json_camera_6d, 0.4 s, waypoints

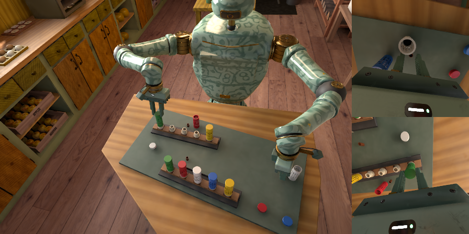R -80 -19 946, 5 79 61, -93 -19 32, 28. L 401 208 796, 25 71 65, -51 67 -54, 28. Base. Camera 808, -11 -67 -74
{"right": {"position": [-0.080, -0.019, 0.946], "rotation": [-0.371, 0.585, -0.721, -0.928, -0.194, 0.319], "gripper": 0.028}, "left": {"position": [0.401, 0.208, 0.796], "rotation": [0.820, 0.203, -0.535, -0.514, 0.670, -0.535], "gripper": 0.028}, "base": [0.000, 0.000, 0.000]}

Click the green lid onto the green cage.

{"right": {"position": [-0.079, -0.010, 0.955], "rotation": [-0.369, 0.591, -0.717, -0.928, -0.197, 0.315], "gripper": 0.018}, "left": {"position": [0.401, 0.213, 0.800], "rotation": [0.820, 0.203, -0.536, -0.515, 0.670, -0.534], "gripper": 0.028}, "base": [0.000, 0.000, 0.000]}
